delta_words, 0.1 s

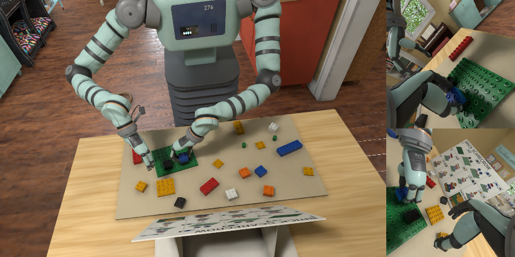R -215 699 491, 0 100 0, 56 0 -83, 56, tips 13 5 105, 18 73 105, 3 73 105. L -99 765 544, -1 100 -2, 96 1 26, 26, tips 12 -19 104, 18 -57 105, 4 -57 105. Base. Camera 1594, -6 75 66, 100 8 0

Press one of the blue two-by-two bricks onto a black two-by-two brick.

R near 1 tipaway 0 open 1t500500500i500500500m500500500 L right 1 down 7 tipaway 0 close 15t503474492i500517495m500510497 B500500500
